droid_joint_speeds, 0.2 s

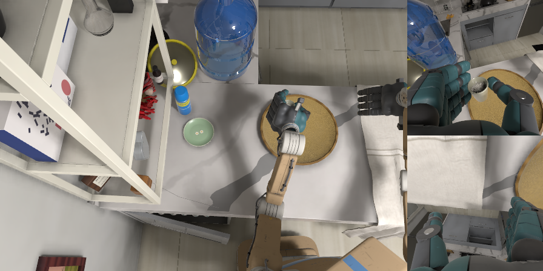R joints 58 32 76 20 -112 -80, 710 -376 218, 36 -15 -92, 12 99 -12, 156, tips 0 -96 181, 43 93 184, 14 93 184, -14 93 184, -43 93 184. L joints 49 -8 104 -6 -93 83, 706 44 277, 82 -17 -55, -29 -94 -15, 38, tips 0 42 180, 43 -22 184, 14 -22 184, -14 -22 184, -43 -22 184. Torso joints 538. Camera 141 354 1463, 36 3 -93, -6 -100 -5

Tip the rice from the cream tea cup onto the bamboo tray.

[0.00, 0.00, 0.00, 0.00, 0.00, 0.00, 0.00, 0.000, 0.000, 0.000, 0.000, 0.000, 0.000, 0.000, 0.000, 0.000, 0.000, 0.000, 0.000, 0.000, 0.000, 0.000, 0.23, 0.01, -0.48, 0.09, -0.30, 0.41, 0.86, 0.000, 0.000, 0.000, 0.000, 0.000, 0.000, 0.000, 0.000, 0.000, 0.000, 0.000, 0.000, 0.000, 0.000, 0.000, 0.000]
